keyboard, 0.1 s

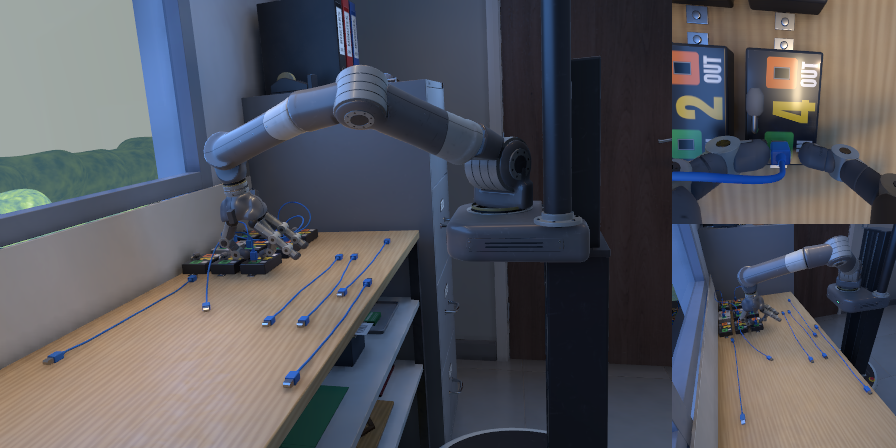R -235 338 1379, 12 98 17, 95 -6 -30, 23, tips 0 -24 157, 30 124 157, 0 23 160, -30 124 157. Base. Camera 378, -2 19 98, 100 9 0

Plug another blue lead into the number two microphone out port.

> d1 r1 k2 j1 x1
